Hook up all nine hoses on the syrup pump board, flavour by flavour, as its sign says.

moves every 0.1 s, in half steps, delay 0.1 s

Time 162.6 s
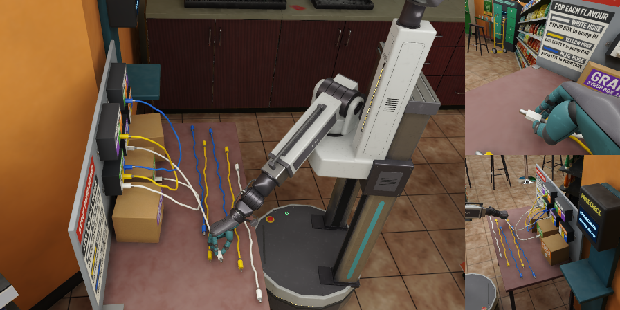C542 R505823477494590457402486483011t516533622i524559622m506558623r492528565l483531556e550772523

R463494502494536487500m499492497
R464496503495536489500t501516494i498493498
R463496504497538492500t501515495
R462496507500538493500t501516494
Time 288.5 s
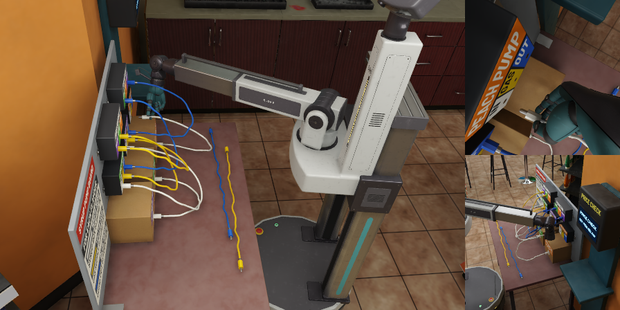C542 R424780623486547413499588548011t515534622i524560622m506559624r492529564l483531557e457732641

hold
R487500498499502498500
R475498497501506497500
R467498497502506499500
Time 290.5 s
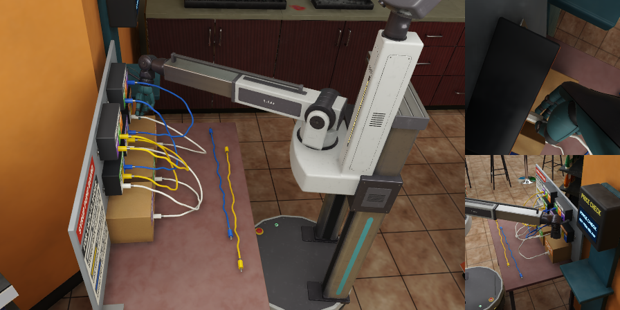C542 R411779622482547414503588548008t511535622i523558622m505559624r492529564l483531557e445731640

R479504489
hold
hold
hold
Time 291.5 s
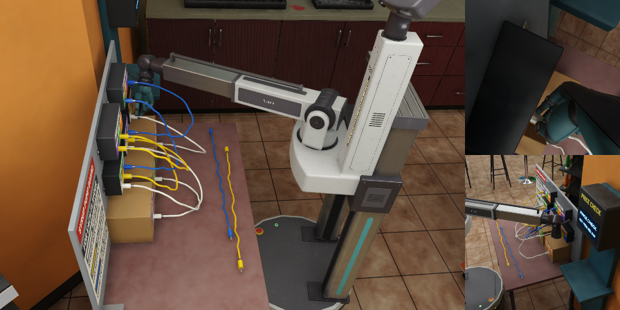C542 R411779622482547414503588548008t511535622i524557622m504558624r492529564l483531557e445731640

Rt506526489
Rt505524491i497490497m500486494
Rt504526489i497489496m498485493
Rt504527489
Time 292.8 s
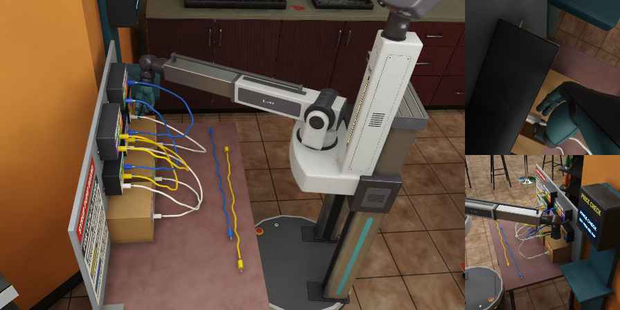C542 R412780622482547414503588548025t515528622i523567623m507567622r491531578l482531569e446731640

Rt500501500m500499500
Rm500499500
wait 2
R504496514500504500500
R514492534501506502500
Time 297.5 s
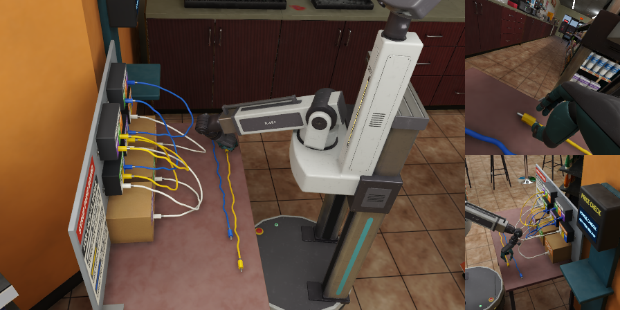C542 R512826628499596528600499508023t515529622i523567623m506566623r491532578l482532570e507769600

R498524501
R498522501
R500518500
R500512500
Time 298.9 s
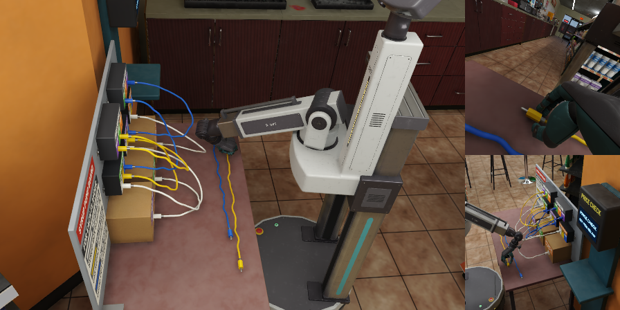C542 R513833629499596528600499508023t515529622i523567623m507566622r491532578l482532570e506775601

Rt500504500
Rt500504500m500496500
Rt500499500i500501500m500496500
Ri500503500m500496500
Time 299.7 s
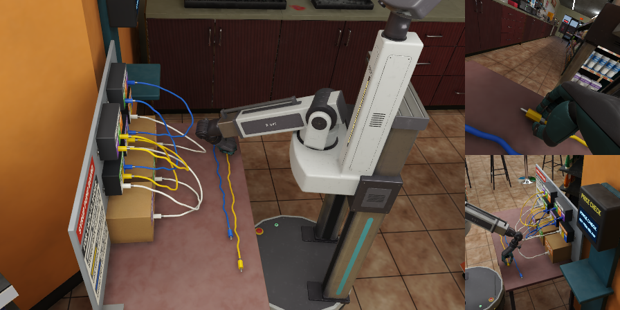C542 R513832629499596528600498508017t515531622i523566622m506559623r491532578l482532570e506775601

Ri500503500m500495500
Ri500503501m500495500
Rt500502500m500499500
Rt500509498i500498500m500497498r500499498l500500499
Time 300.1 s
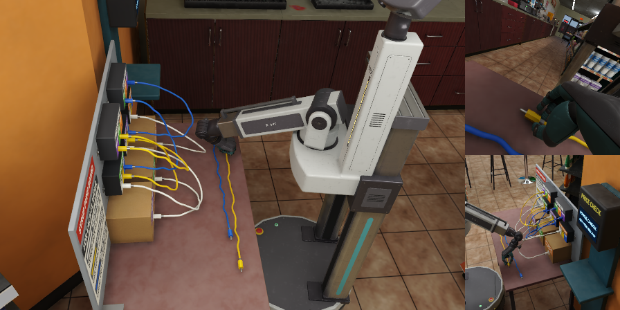C542 R513832629499596528600498508019t515530622i524570623m506557623r491532578l482532570e506775601

Rt501516495i499494499m499494497r500499496l501499497
Rt502518493i499492498m499491495l502499496
Rt501515494r500499496l502499496
Rt500516494i500495499m499489496r500499496l502500496
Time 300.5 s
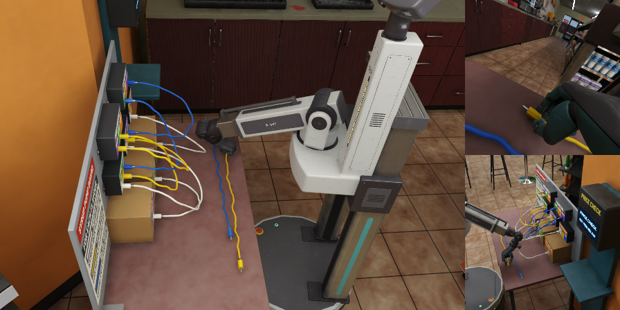C542 R512832629499596528600499508011t517535621i523564622m506558623r492531575l483531566e506775601

Rr500499496l501499496
Rr500499496l501499496
Rr500499496l500499496
R498498504499498503500
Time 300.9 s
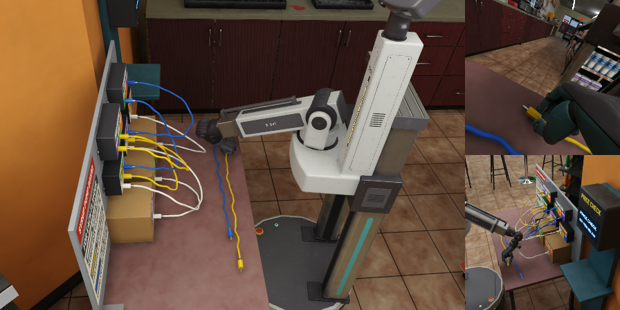C542 R512832629499596528600499508010t517535621i523564622m506557623r492530571l484530561e506774601

R495484510499494506500t500516494i499495499m500488495r500499496
R490458522496490509500t500513495i499496499m500489495r500499496l500501498
R484432536492484514500t499511497i500497500m500490496r500499496
R478416549490478518500t499512496r500500496
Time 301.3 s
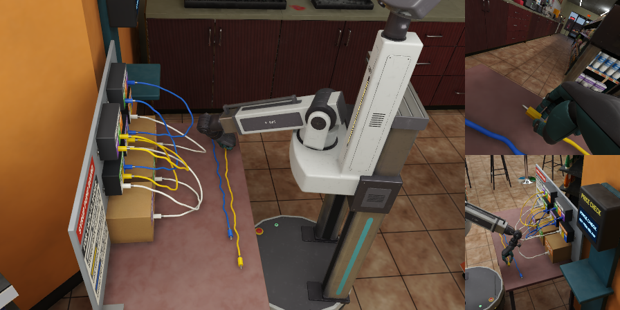C542 R511826632492596525599504514010t517536621i523564622m507558624r492528567l483530558e508769602

R474414556488476519500t500514495i500496499m499488495l500501499
R468418562488476519500t500517493i499494498m499487494r500500497
R463420565488474519500i499493498m499486494r500500497
R460424568487470517500
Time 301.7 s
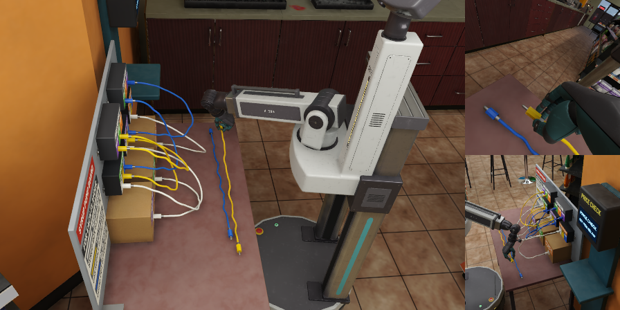C542 R503805646473596511592522533010t517536621i523563622m507558624r492528564l483531556e513746616

R457430567487468517500l501500501
R454434566490468518500
R452440563491468515500
R448442561491466515500
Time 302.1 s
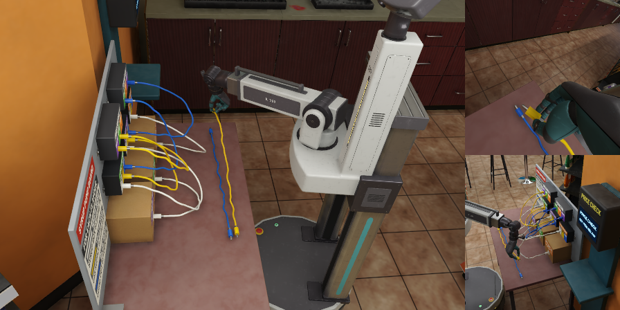C542 R493789660461592494578536551010t517536622i523563622m508558625r492528564l483531556e512732630

R445444555492466514500
R445448551492466514500
R443452545491466512500
R441454537491466512500
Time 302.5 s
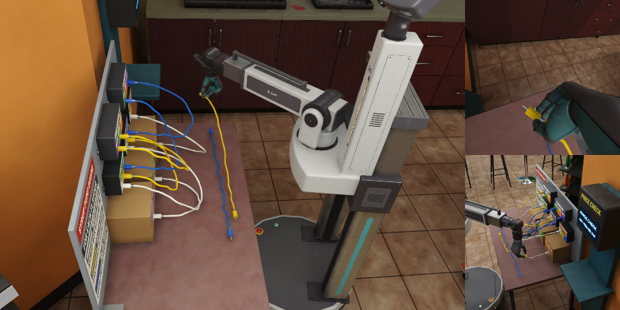C542 R481777671456587477558547566010t517536622i523563622m508558625r492528564l483531556e508722645

R438460529491466512500
R437464520491466512500
R434470511491466512500
R432478497489466512500
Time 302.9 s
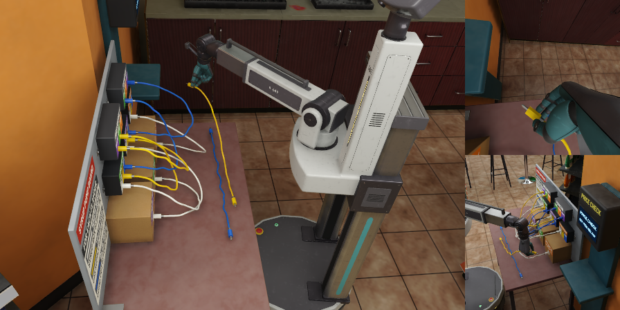C542 R467769675457581459535556575010t517536622i523563622m508558625r492528564l483531556e500715655

R430486482487466513500
R428498464487468513500
R427512447486468511500
R428522434485470510500
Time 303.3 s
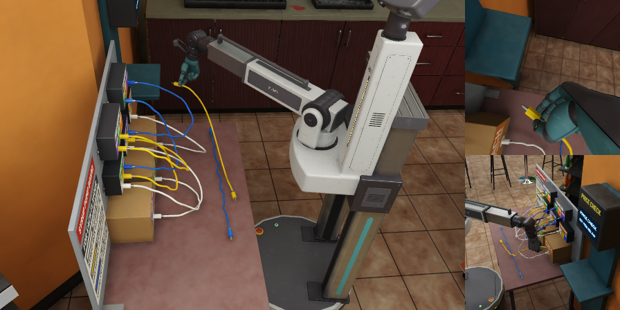C542 R452768667463572442510566575010t517536622i523563622m508558625r492528564l483531556e490716658

R427528425484472508500
R430532421485472507500
R430534418489474505500
R429532419493474504500
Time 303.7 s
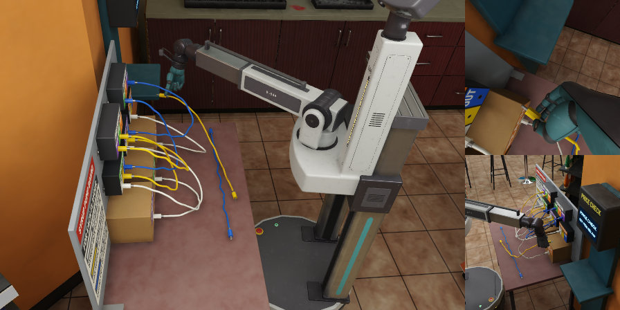C542 R437774650474564428492573568010t517536622i523563622m508558625r492528564l483531556e476723652

R429530424496474505500
R440524438496478505500
R456514456498486504500
R476508477498492501500
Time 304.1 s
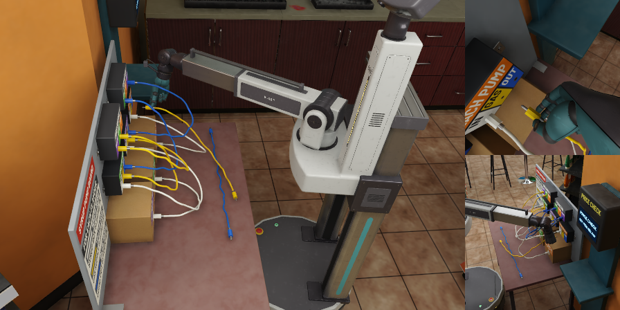C542 R425778637484562423479574564010t517536622i523563622m508558625r492528564l483531556e465727646

R492504491500496500500t500515494i499496499m498488494
Rt499512496i499497500m498489495
hold
Ri500497499
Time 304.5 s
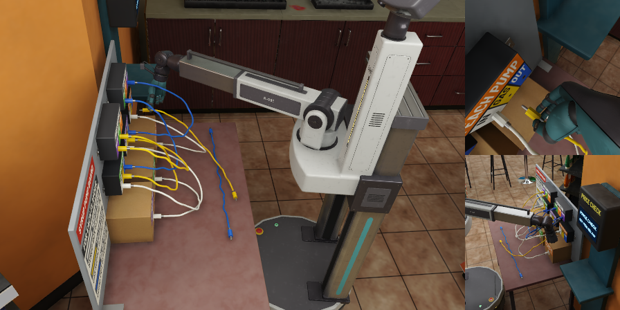C542 R423779635486562423477574563010t517536622i523563623m507558625r492528564l483531556e462728644

Rt500513495i500496499m499488495
R497500499
R487498498500504500500
R476498499499506498500
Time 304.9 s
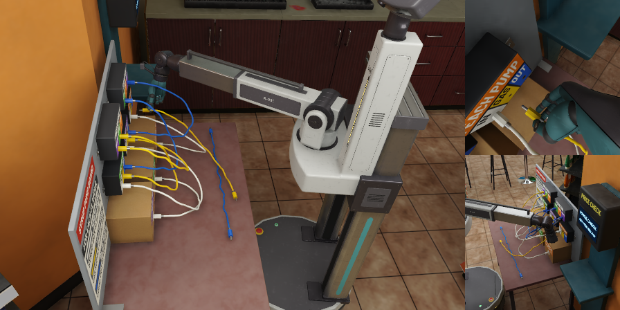C542 R423779635485562423477574563010t517535622i523563623m506558625r492528564l483531556e462728644

R468498498501506497500
R466498498501506497500
R472498496
R477500498
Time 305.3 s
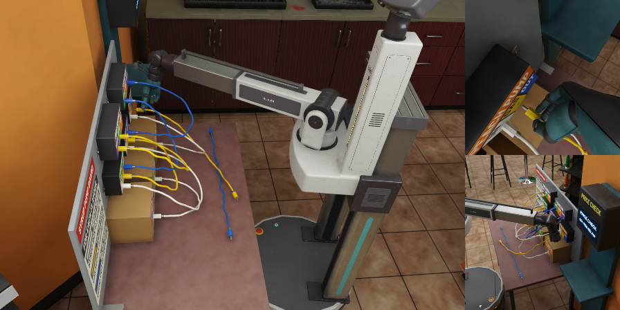C542 R416779634483562423481574564010t517535622i523563623m506558625r492528564l483531556e455728643

R483500499
R487500498
R492500498
R494500499t501515495i499496499
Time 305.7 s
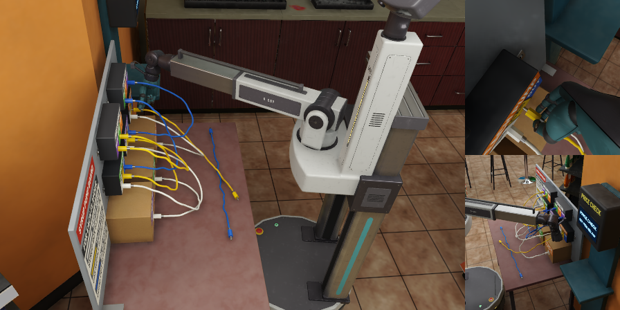C542 R413779634483562423482574564010t516535622i523563622m506558625r492528564l483531556e452728643

Rt501517494i499495499m499486494
Rt501519492i499494498m499486493
Rt502522490i499492498m499483492
R492500498499502503500t504532483i498486496m499478488r500501499
R489500497500504504500t504534481i498485495m499477487
R486502497
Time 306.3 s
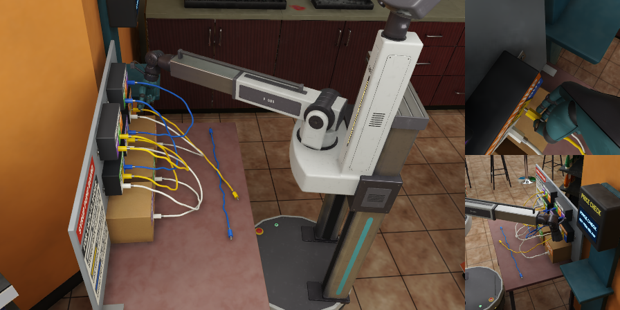C542 R412778634481562423481574564009t516536622i522562622m506558625r492529564l483531556e452728643

R483502496
R480502494498502501500
R478502490
R475502490
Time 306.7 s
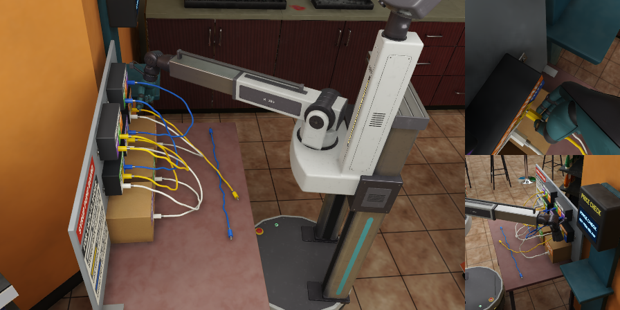C542 R411779634480561424482574564008t514537622i522561622m506558625r492529564l483531556e451728642

R479504492
hold
R480504491
hold
hold
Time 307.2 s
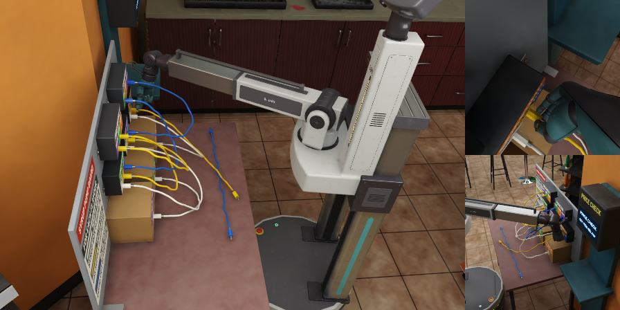C542 R410779634480561424482575564008t514536622i522560622m505557625r492529564l483531556e450728642

R487502494t505531484i500488496m499479489
R493502497t505528486i500490497m500480490
R500502500t504527488i500491498m499481491
R506502501t503525488i499492498m499482491
Rt503525489
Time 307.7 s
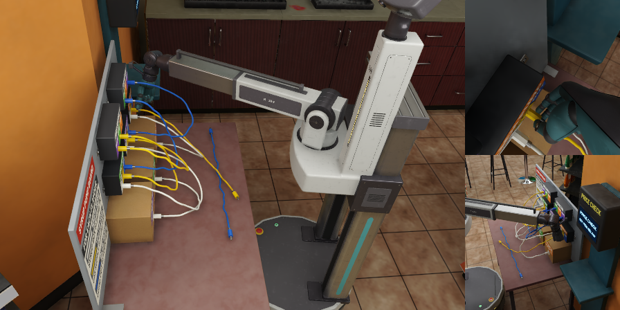C542 R411779634480561423482574564008t516536622i523560622m507557625r492529564l483531556e452728643

Rt502525489m497482491
R500502500t501524490
Rt501521492i499494499m497484493
Rt499522491r499500499
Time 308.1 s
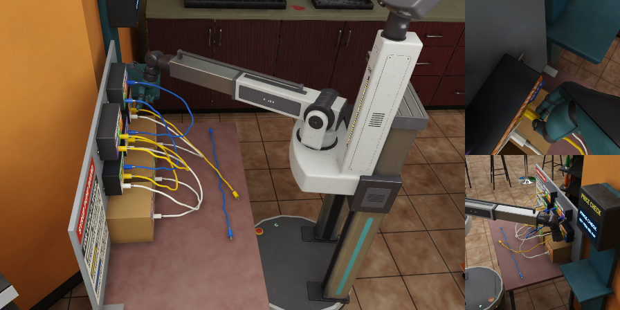C542 R411779634480561423482574564008t518535622i524560622m510556625r492529564l483531556e452728643

Rt498515493i499498499m497490494r499500502l501500503
Rt498503498i500503500m500501497r499501506l501499507
Rt498494499i501507501m501509498r500500509l500501509
Rt498494500i501507501m500511499r499502510l499501511
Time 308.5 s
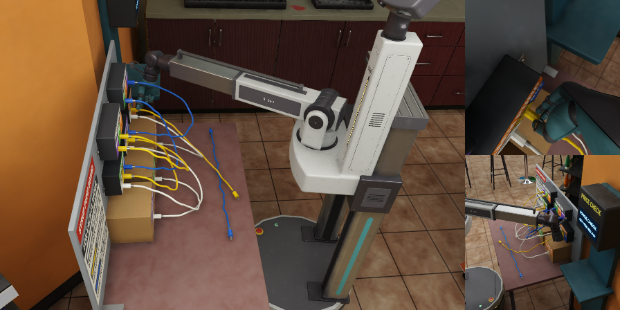C542 R411779634479561423481574564009t517534622i523560622m507557624r492529567l483531559e452728643

Rt498493500i501505500m500509500
Rt499496500i500502500m500503500r499502504l499501506
Rt500499500l500501502
Rl500501502
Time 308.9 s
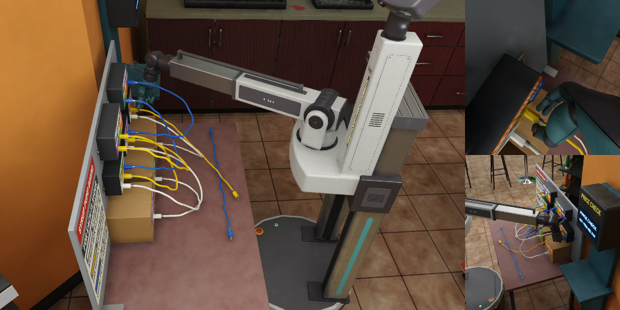C542 R411779634480561423481574564024t515528622i524567623m507567623r491532578l482532570e452729643

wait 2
R505490511501500502500
R511478526502504503500
R531468547502508503500
R553462563503510505500
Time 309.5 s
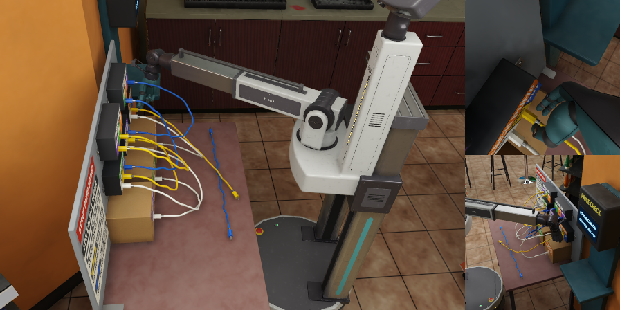C542 R412777637478561424481574565024t515528622i524567623m507567623r491532578l482532570e454727644

R571464569503504505500
R581472565504492507500
R580480556505480508500
R576486550505470508500
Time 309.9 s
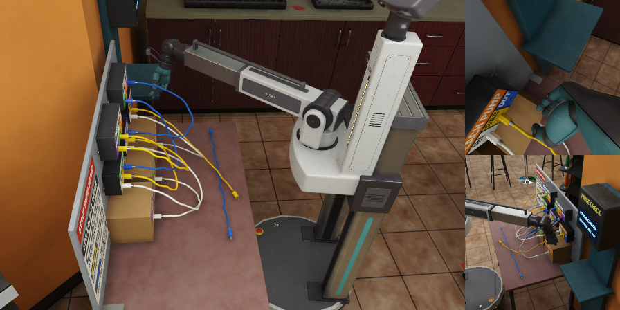C542 R429769653475562426477570567024t515528622i524567623m507567623r491532578l482532570e474720658

R570494541505464508500
R569498535506464510500
R569502528507464512500
R569504523506464513500
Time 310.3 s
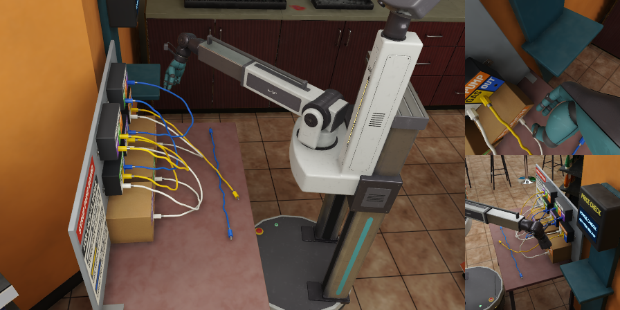C542 R444768661488564424458566563024t515528622i524567623m507567623r491532578l482532570e484720665

R568508519507464515500
R570512513508466514500
R571516508508466514500
R569518502507466515500
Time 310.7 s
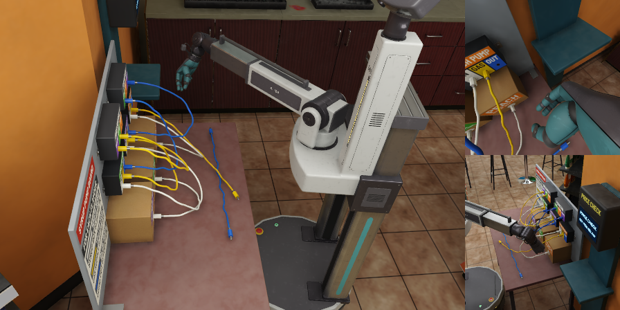C542 R460769665501568427436556552024t515528622i524567623m507567623r491532578l482532570e497722671

R565524495508466516500
R564528489508466516500
R561530481508466516500
R558534476508468516500
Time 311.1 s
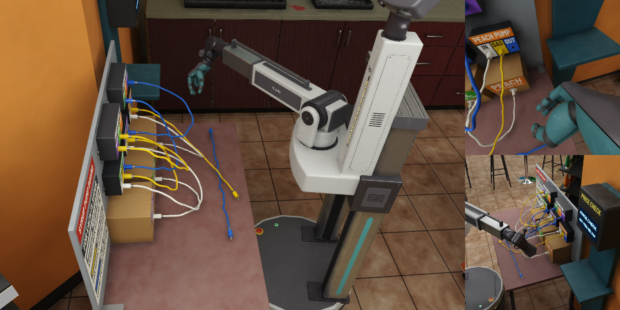C542 R477776664511574433416543534024t515528622i524567623m507567623r491532578l482532570e514729671

R549536469508468516500
R544540465508468516500
R540540461508468516500
R536540459509466518500
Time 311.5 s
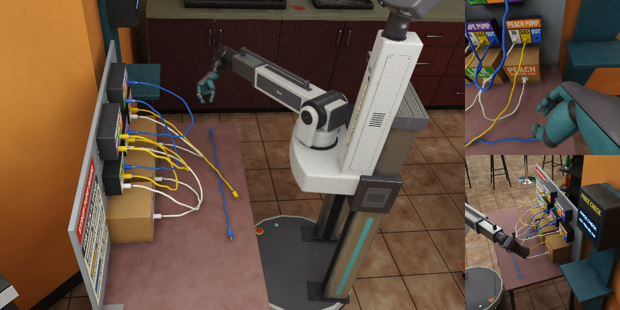C542 R489784658516580442405529514024t515528622i524567623m507567623r491532578l482532570e524737665

R529540456509468518500
R525542454509468518500
R520542452509468518500
R517542452507470519500
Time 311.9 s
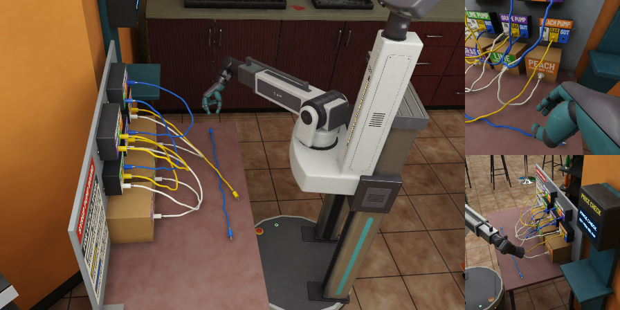C542 R496794648517586452401515491024t515528622i524567623m507567623r491532578l482532570e529745657

R515542453507470519500
R512538455509472518500
R507530465506478513500
R503520479503486508500
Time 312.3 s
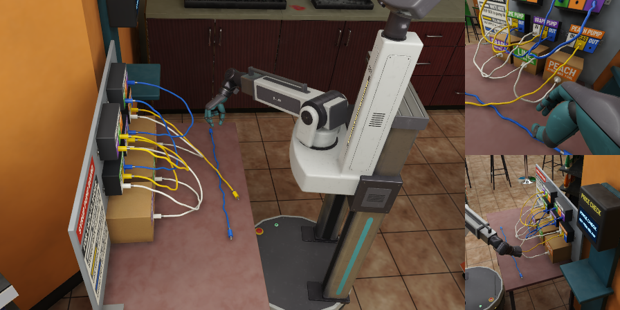C542 R499802639515591460404503473024t515528622i524567623m507567623r491532578l482532570e532751651

R499508491502494503500
hold
hold
hold
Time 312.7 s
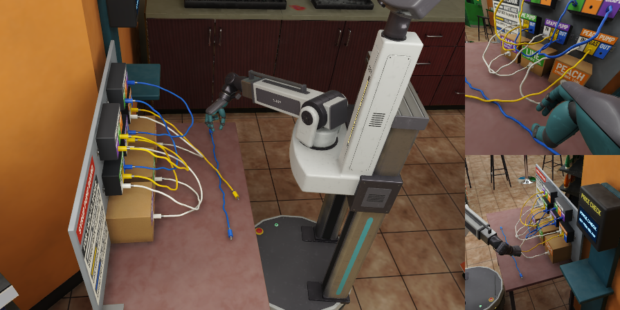C542 R499804637514592463406500466024t515528622i524567623m507567623r491532578l482532570e532753649

B498505500
B495515500
B491525500
B488534500
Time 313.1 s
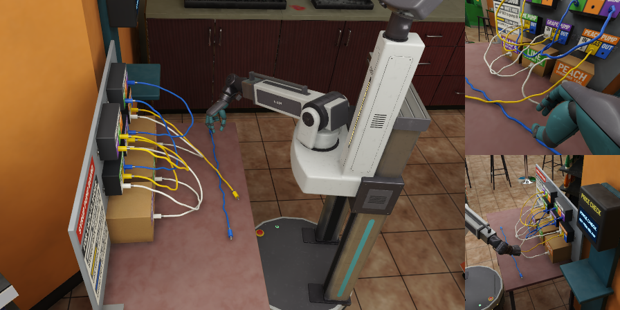C542 R500804633514592462406500467024t515528622i524567623m507567623r491532578l482532570e533753646

R501500497 B485541500
B483547500
B482549499
B481551499
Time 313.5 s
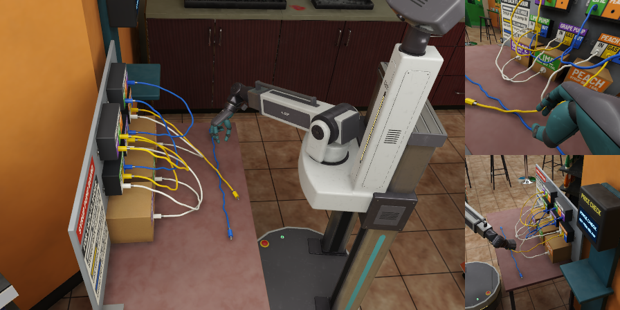C542 R507804613514592462406500467024t515528622i524567623m507567623r491532578l482532570e539753628

B482550500
B483546500
B485540500
B488533500
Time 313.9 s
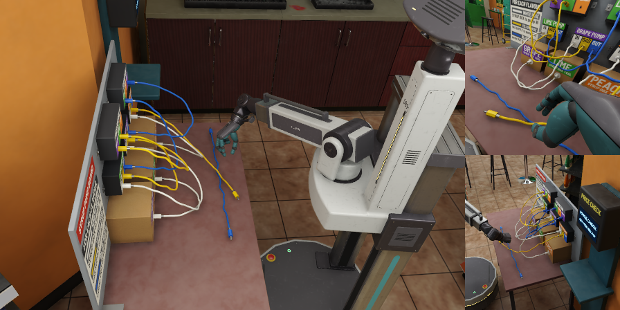C542 R514804590514592463406501467024t515528622i524567623m507567623r491532578l482532570e547753602

B492525500
B495514500
hold
hold
